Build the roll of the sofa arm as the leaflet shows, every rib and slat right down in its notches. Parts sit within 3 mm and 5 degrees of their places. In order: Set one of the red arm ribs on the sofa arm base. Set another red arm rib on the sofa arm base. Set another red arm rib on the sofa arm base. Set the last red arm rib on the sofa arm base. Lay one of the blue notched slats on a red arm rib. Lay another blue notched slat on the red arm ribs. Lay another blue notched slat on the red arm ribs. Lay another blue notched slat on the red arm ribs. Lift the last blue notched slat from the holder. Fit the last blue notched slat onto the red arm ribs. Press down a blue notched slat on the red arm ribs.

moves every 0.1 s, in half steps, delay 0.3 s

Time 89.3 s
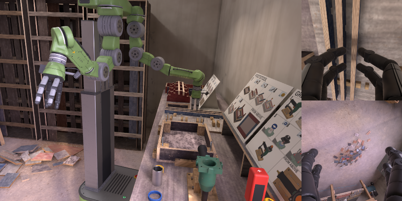C516 R410555430490591459525462411126t518426647i518574647m482574647r482426647e433538520 L589618639503598517482518403021t519518646i518482647m482482646r482518646e513537643

L498524504498500499500
hold
L499502502
hold
L499500502
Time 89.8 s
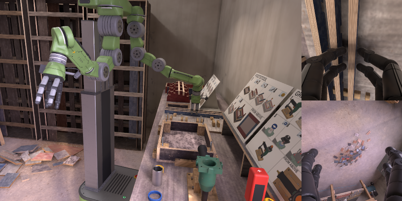C516 R410555430490591459525463411126t518426647i518574647m482574647r482426647e433538520 L589627639503599517482517403021t519518646i518482647m482482646r482518646e516540643

Lt500498500i500503500m500502500r500498500
Lt500496500i500505500m500504500r500495500
Li500505500
Lt500496500i500505500m500504500r500495500
Lt500496500i500503500m500504500r500495500
Lt500498500i500501499m500501500r500500499
Lt500488495i500520491m500518492r500481491
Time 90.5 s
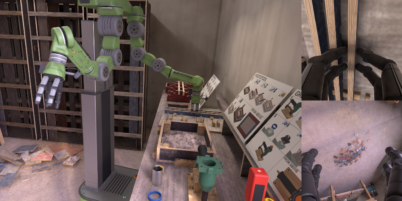C516 R410555430490591459525463411126t518426647i518574647m482574647r482426647e433538520 L589627639503599517482517403014t519515646i518485647m482485646r482514647e516540643

Lt500476486i500537476m500535478r500464477
Lt500467478i500547464m500545466r500454465
Li500545465
L499494502i500545466m500543468r500456466
L498482504
L496464503500502500500r500456467
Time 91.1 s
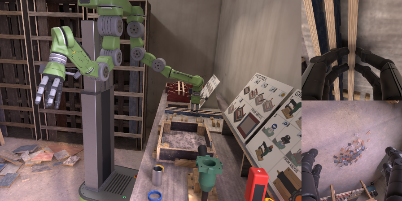C516 R410555430490591459525463411126t518426647i518574647m482574647r482426647e433538520 L589627639503599517482517403007t519512646i518488646m482488645r482512646e516540643

L486446504
L475430505500504500500
L464416508499506502500
L457406508499508502500
L451402510499508502500e449486511
